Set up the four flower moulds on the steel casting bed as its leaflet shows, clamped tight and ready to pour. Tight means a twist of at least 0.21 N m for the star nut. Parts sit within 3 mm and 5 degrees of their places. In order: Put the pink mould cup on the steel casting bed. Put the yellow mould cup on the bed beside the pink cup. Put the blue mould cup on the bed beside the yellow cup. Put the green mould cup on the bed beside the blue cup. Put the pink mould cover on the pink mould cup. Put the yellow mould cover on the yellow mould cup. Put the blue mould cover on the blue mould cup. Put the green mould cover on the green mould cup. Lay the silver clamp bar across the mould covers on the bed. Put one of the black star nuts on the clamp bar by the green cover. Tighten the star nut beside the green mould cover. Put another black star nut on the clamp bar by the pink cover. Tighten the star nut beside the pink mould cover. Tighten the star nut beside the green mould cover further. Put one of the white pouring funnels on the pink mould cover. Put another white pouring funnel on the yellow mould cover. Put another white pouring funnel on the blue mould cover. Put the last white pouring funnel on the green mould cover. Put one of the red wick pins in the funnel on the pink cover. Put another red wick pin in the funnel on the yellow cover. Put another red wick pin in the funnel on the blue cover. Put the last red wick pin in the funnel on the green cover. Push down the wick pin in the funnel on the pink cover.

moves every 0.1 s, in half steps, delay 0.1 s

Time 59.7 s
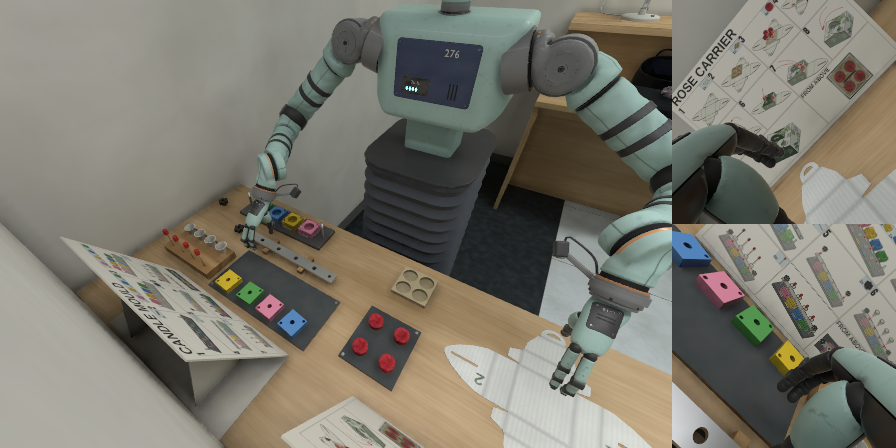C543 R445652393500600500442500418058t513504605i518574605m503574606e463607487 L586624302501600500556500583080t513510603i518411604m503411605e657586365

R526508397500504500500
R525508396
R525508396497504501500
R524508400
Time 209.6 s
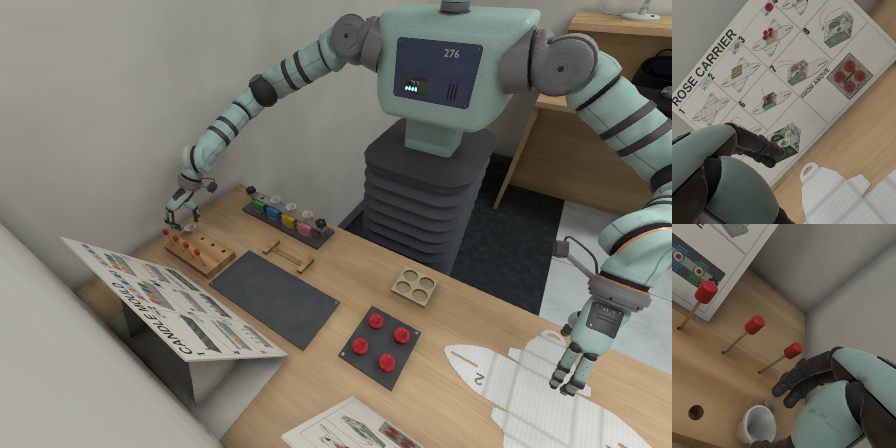C543 R383654418500600500418500443039t513514604i520565605m505566605e443582487 L585624302500600500556500583080t513510603i518411604m503411605e657586365

R501528503
R501522503
R502512501
hold
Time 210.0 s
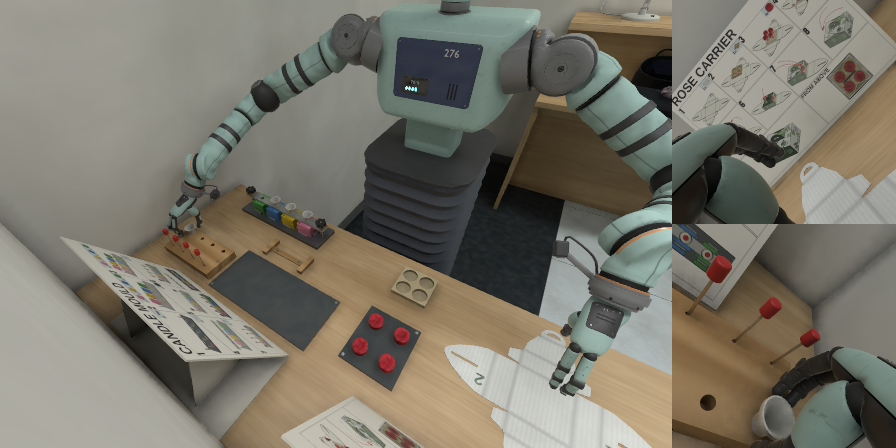C543 R383659418500600500418500443039t513514604i520565605m505566605e445585484 L585624302500600500556500583080t513510603i518411604m503411605e657586365

R502498501
hold
Rt500505500i500494500m500495500
Rt500511500i500489500m500490500
Rt500512500i500488500m500489500
Rt500510500i499489500m500489500
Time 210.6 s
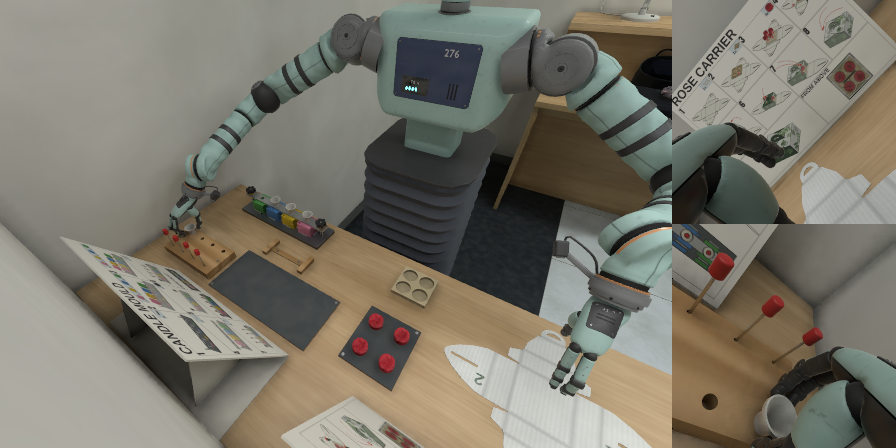C543 R383659418500600500418500443026t513520604i521558606m505559605e445585484 L586624302500600500556500583080t513510603i518411604m503411605e657586365

Rt500508500i499494500m500496500
Rt500499500i500496499m500496500
Rt500500499i500497499m500499499
Rt501507497i499495498m500496498
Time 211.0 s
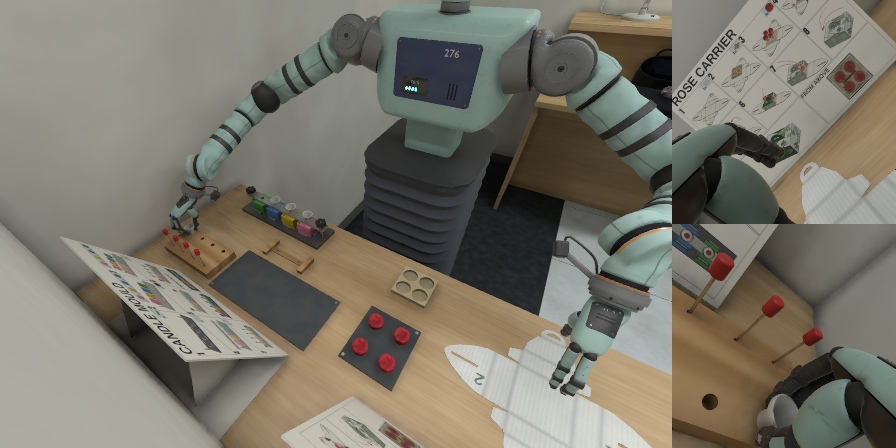C543 R383659418500600500418500443015t512524605i520551605m505553605e445585484 L586624302500600500556500583080t513510603i518411604m503411605e657586365

Rt502515496i499494498m500495498
Rt502516495i498493498m500494498
R502490501t502514496
R502478501t501513496i498492498m500494498
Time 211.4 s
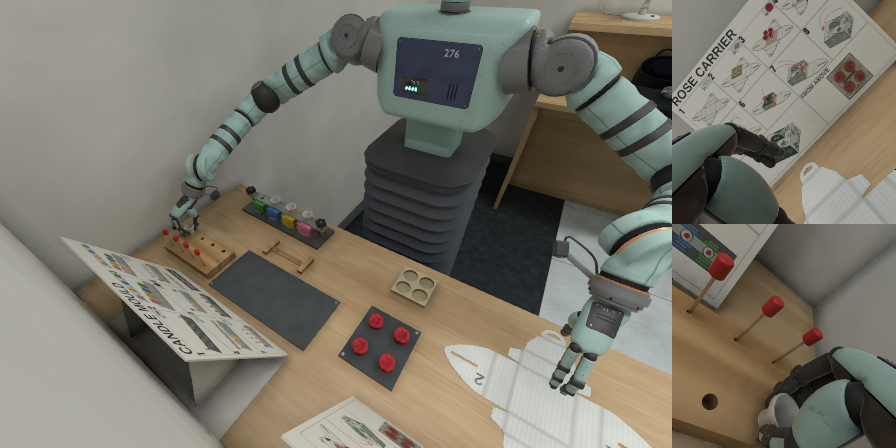C543 R383659418500600500418500443011t513527604i520551605m505551604e444585484 L585624302500600500556500583080t513510603i518411604m503411605e657586365

R508462506i499491497
R518442512500498500500
R538442526499492502500e492456562
R565462544498486503500e501456580
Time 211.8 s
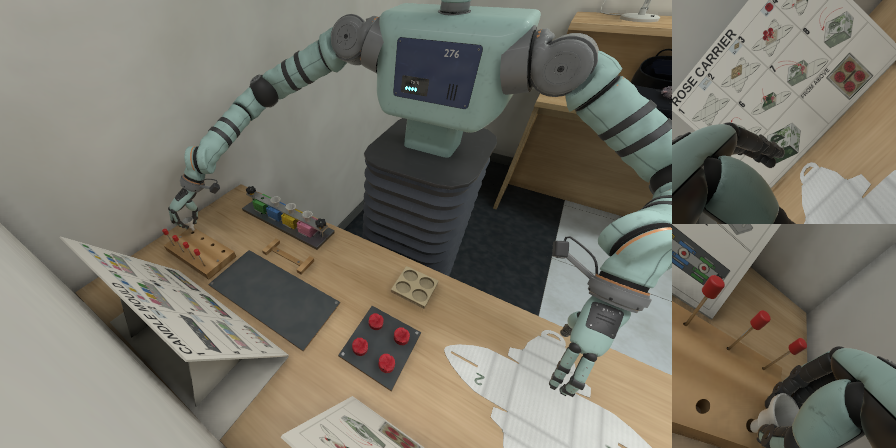C543 R386650420499600500418499442011t513527604i521550605m505551605e443578494 L585624302500600500556500583080t513510603i518411604m503411605e657586365

R584480554498484503500
R592488557497482501500
R592492557497482501500
R592494557497482501500
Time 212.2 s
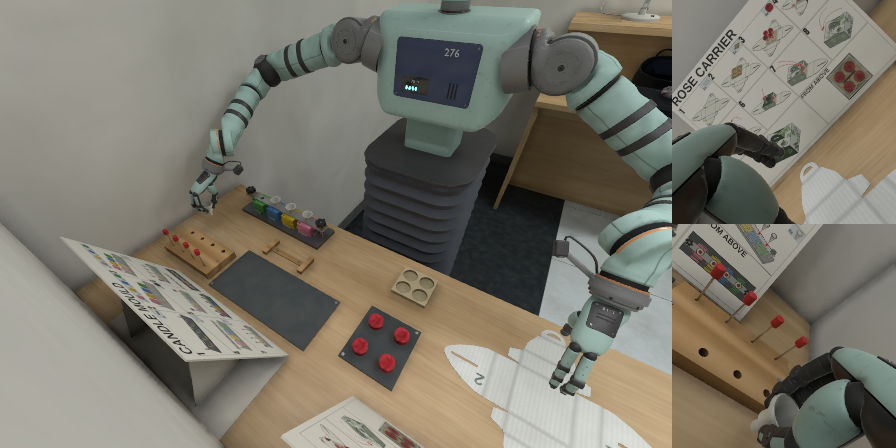C543 R403646431496600498426496433011t512527604i521550605m505551605e447570513 L586624302500600500556500583080t513510603i518411604m503411605e657586365

R593494558497482501500
R593494558499482502500
R588494555498482503500
R579494551497484501500
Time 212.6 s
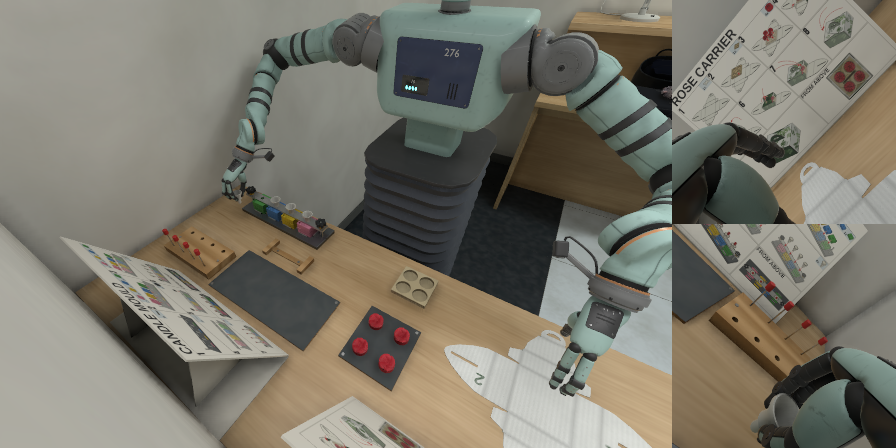C543 R423645444494600496436493424011t512527604i521550605m505551605e454563527 L585624302500600500556500583080t513510603i518411604m503411605e657586365

R561500539497488501500
R536510522500492500500
R517512511
hold
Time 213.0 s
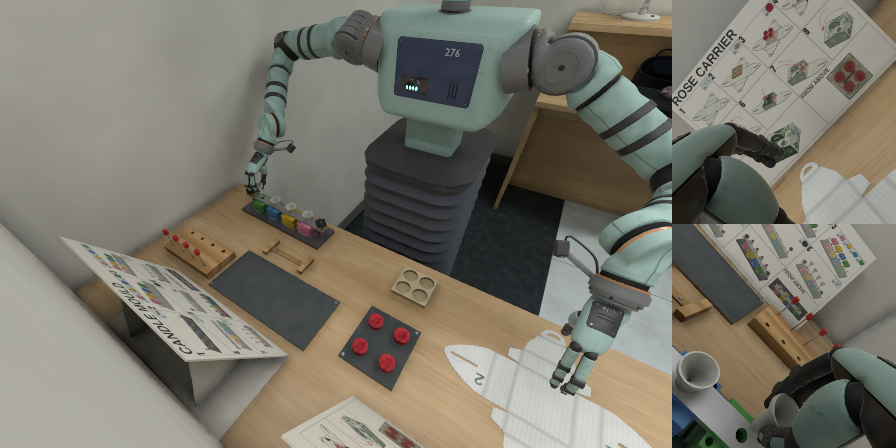C543 R434646450494600494442492419011t512527604i521550605m505551605e459563533 L586624302500600500556500583080t513510603i518411604m503411605e657586365

hold
hold
hold
R503500499502500504500t503514496
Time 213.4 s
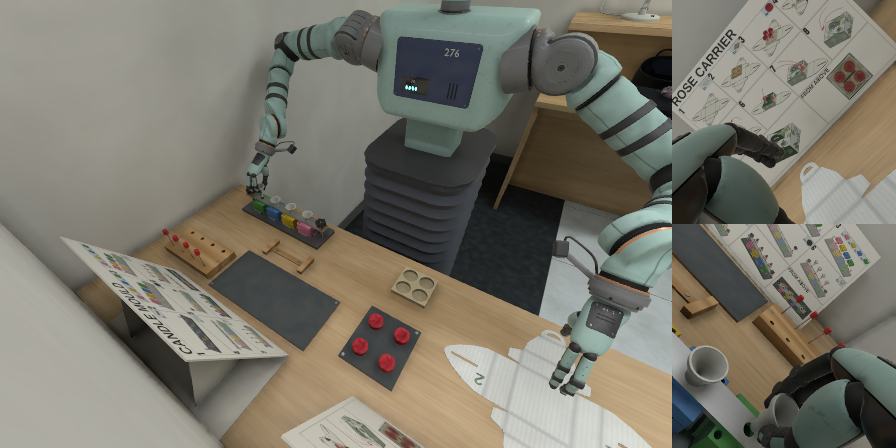C543 R434647451494600494442492419011t512527604i521550605m505551605e459563533 L585624302500600500556500583080t513510603i518411604m503411605e657586365

R502506497507500507500
R501510498506500506500
R500512500
R500514500502500501500
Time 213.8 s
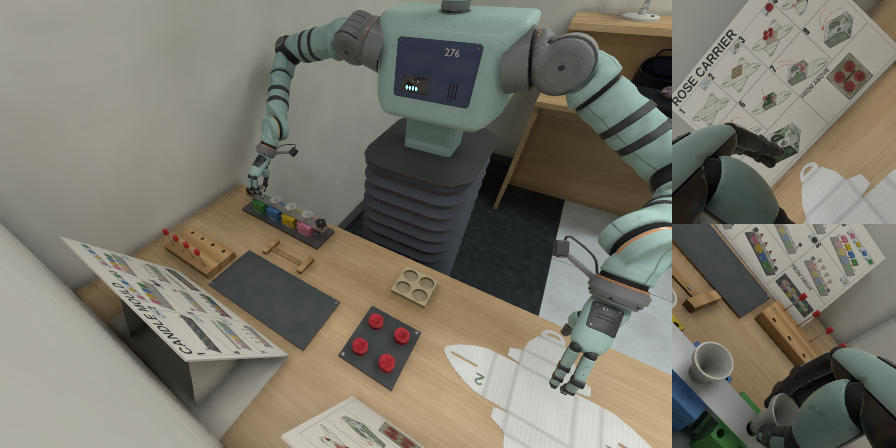C543 R434649451491600497442493419011t513527604i521550605m505551605e460567532 L586624302500600500556500583080t513510603i518411604m503411605e657586365

R500512500
R502510501
R502508501
R502504501
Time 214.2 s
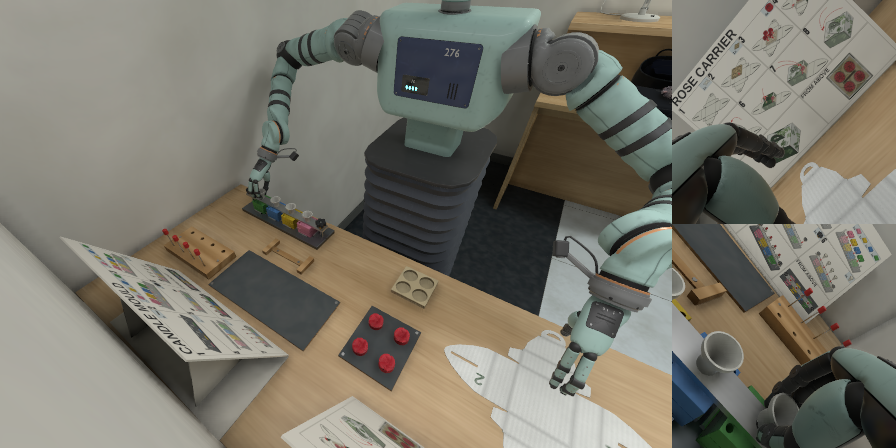C543 R434652450490600498442493419011t513527604i521550605m505551605e460570532 L586624302500600500556500583080t513510603i518411604m503411605e657586365

hold
hold
hold
Rt501512496i498494498m500495498
Rt500505498i499497499m500498499
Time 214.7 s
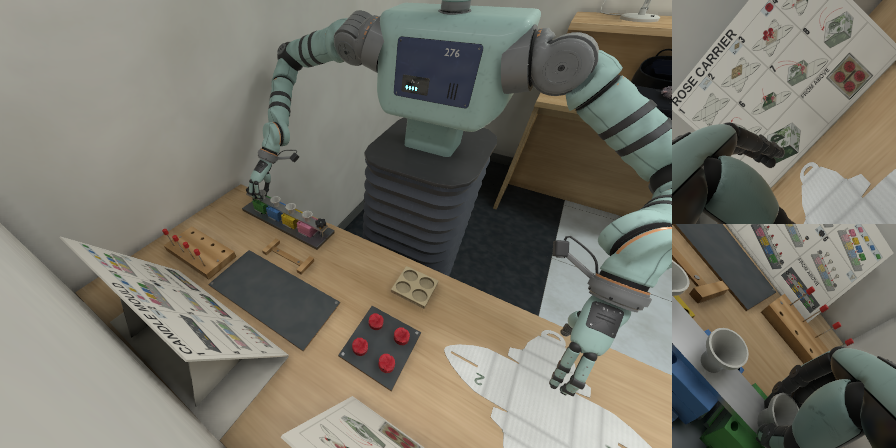C543 R434653450490600498442493419011t513527604i521550605m505551605e460570532 L586624302500600500556500583080t513510603i518411604m503411605e657586365

Rt500499500i500501500m500501500
Rt500499500
Rt500499500i500502500m500502500
Rt500498500i500502500m500502500
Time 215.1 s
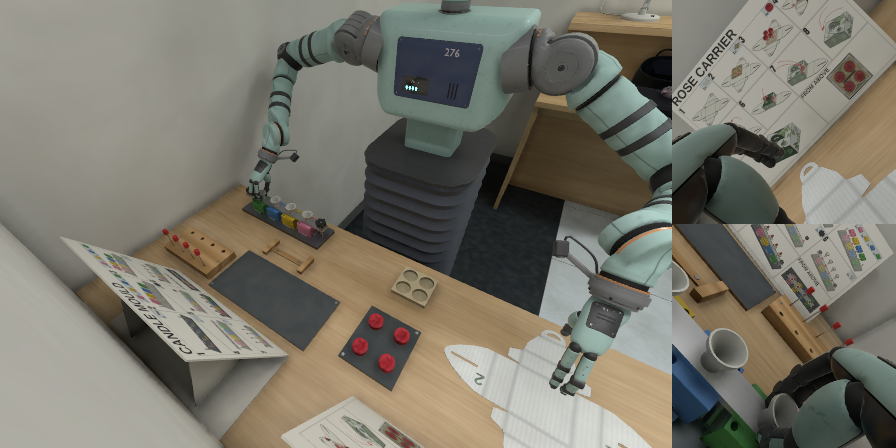C543 R434652450490600498442493419014t513525604i521551605m505552605e460570532 L586624302500600500556500583080t513510603i518411604m503411605e657586365

Rt500496500i500505500m500505500
Rt500490500i500512500m500511500
Rt500490500i500512500m500511500
hold
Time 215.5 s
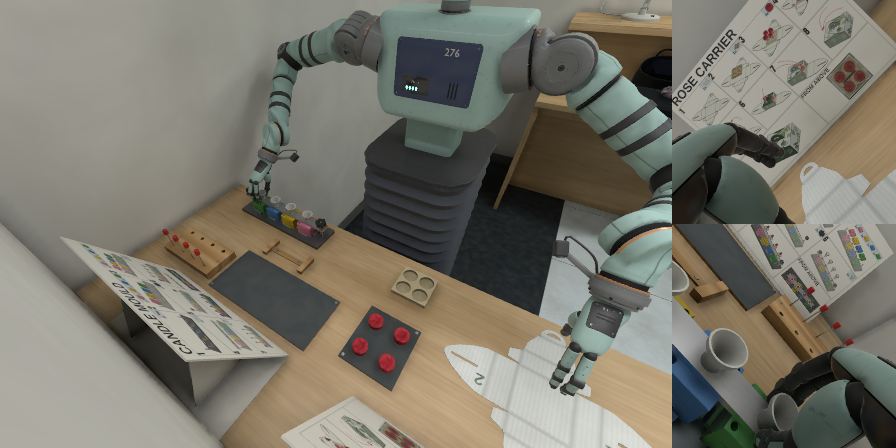C543 R434652450490600498442493419029t513519604i521560605m505560605e460570532 L586624302500600500556500583080t513510603i518411604m503411605e657586365

Ri499504500
hold
hold
R500488500
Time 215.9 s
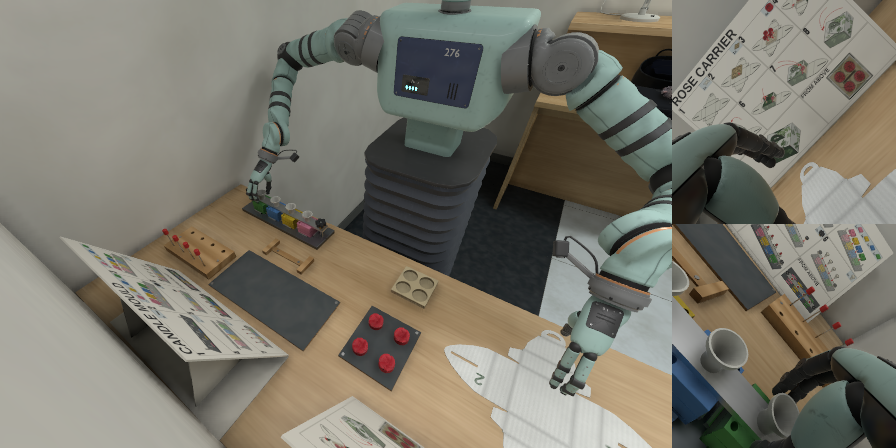C543 R434652450490600498442493419039t513513604i520566605m505565605e460570532 L586624302500600500556500583080t513510603i518411604m503411605e657586365

R500474500
R498452496e482454498
R495432489t500501500i500499500e474434492
R484442463t500504500i500498500m500499500
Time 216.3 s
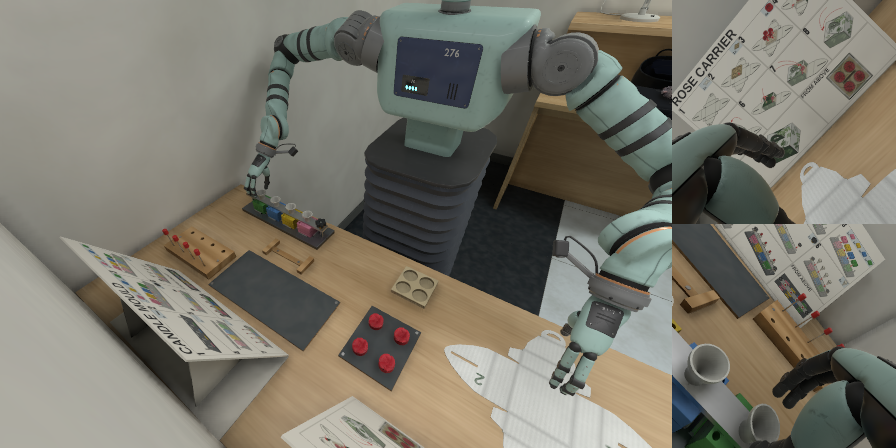C543 R433643449490599498442493419039t513513604i520566605m505565605e457561531 L586624302500600500556500583080t513510603i518411604m503411605e657586365

R470466434499500497500t500501500i500499500
R458486416501500496500t500503500i500498500
R454496408501500496500t500500501i500499500
R454500404501500496500t500502500
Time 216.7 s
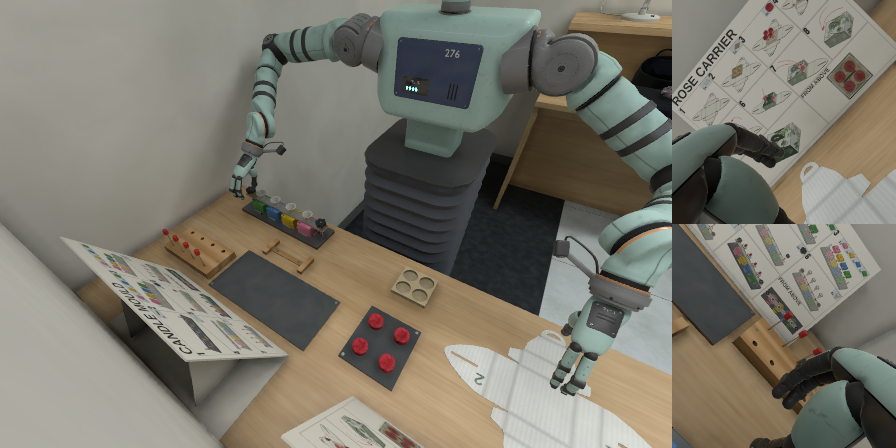C543 R425639432493600499442495419035t513516604i520564605m505564605e449565518 L586624302501600500556500583080t513510603i518411604m503411605e657586365

R455502402501500496500t500507499i500496499m500497499
R457502403499500497500t500501500i500498500m500497500
R457502403499500497500t500504500i500498500m500498500
R456502405499500497500t500498501i500500501m500501501
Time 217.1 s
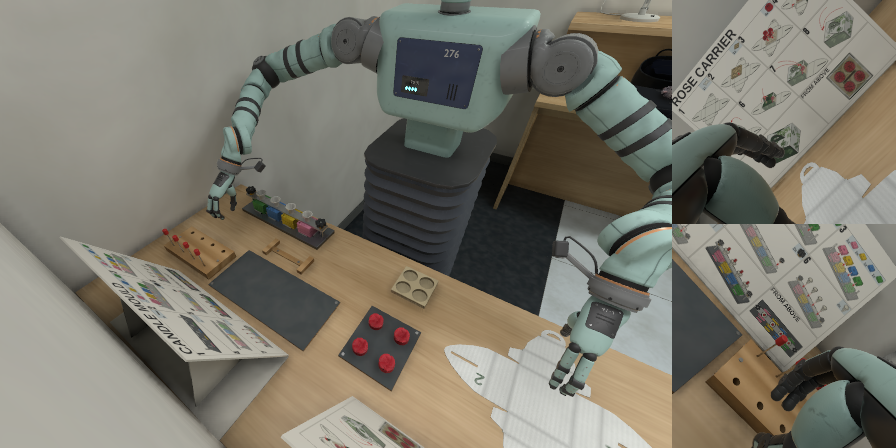C543 R415641410496600500442498419030t513519604i520561605m505562605e443575499 L585624302501600500556500583080t513510603i518411604m503411605e657586365

R456502405499500497500t500501500m500500501
R458504412499500497500t500506499i500497500m500497500
R463504419499500497500t499500500i500498500m500497500
R471502439t500499500
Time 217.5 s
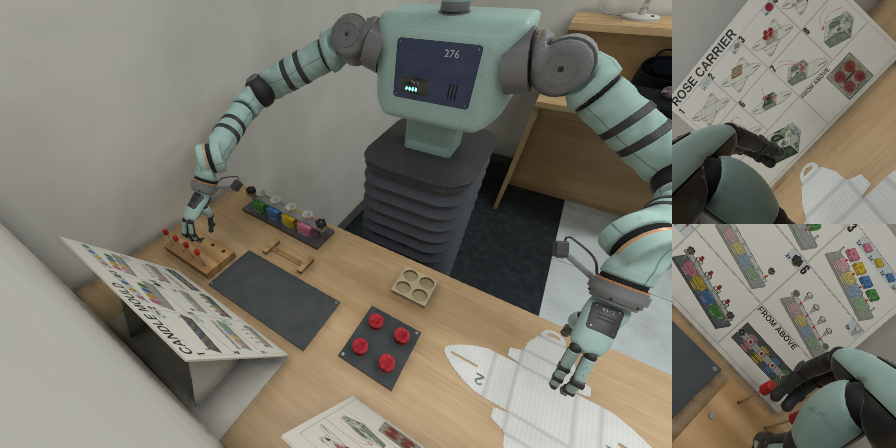C543 R406642390500600500442500418025t513522604i520559606m505560605e442581478 L585624302501600500556500583080t513510603i518411604m503411605e657586365

R481500463
R493500486
R498498499
hold
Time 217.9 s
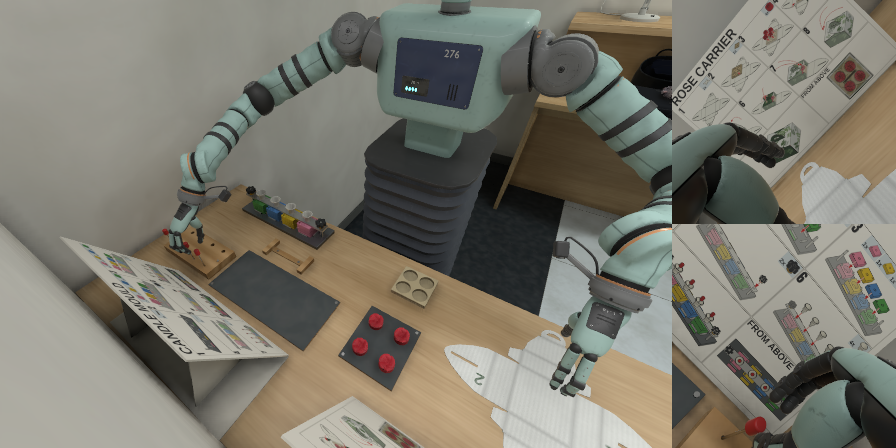C543 R403642385500600500442500418027t513520604i520559606m505560605e443581471 L586624302500600500556500583080t513510603i518411604m503411605e657586365

hold
hold
hold
R502510501
R502520501
